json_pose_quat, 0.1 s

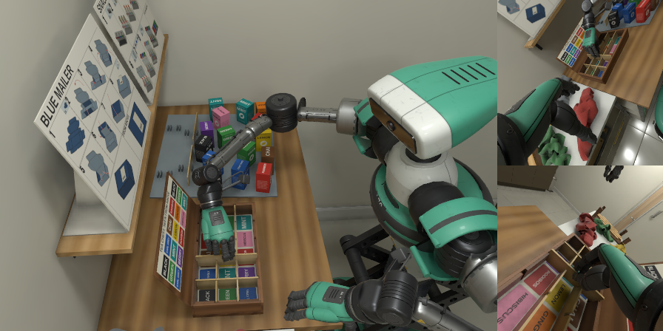R 538 -1 76, -2 19 -98, -15 97 19, 0, tips 19 41 124, 24 54 126, 6 51 125, -10 43 56, -22 42 51. L 375 300 247, 0 -1 -100, -77 64 -1, 96, tips 15 12 123, 21 -106 124, 4 -106 125, -13 -107 122, -28 -104 102. Base. Camera 571 683 1026, -10 -73 -68, -99 14 -1
{"right": {"position": [0.538, -0.001, 0.076], "rotation": [0.004, 0.076, -0.992, -0.097], "gripper": 0.000, "thumb": [0.019, 0.041, 0.124], "index": [0.024, 0.054, 0.126], "middle": [0.006, 0.051, 0.125], "ring": [-0.010, 0.043, 0.056], "little": [-0.022, 0.042, 0.051]}, "left": {"position": [0.375, 0.300, 0.247], "rotation": [0.001, 0.422, -0.907, 0.003], "gripper": 0.096, "thumb": [0.015, 0.012, 0.123], "index": [0.021, -0.106, 0.124], "middle": [0.004, -0.106, 0.125], "ring": [-0.013, -0.107, 0.122], "little": [-0.028, -0.104, 0.102]}, "base": [0.000, 0.000, 0.000]}

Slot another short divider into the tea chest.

{"right": {"position": [0.539, -0.001, 0.071], "rotation": [0.004, 0.077, -0.992, -0.097], "thumb": [0.016, 0.087, 0.091], "index": [0.016, 0.025, 0.108], "middle": [0.003, 0.028, 0.109], "little": [-0.021, 0.041, 0.051]}, "left": {"position": [0.375, 0.299, 0.247]}}
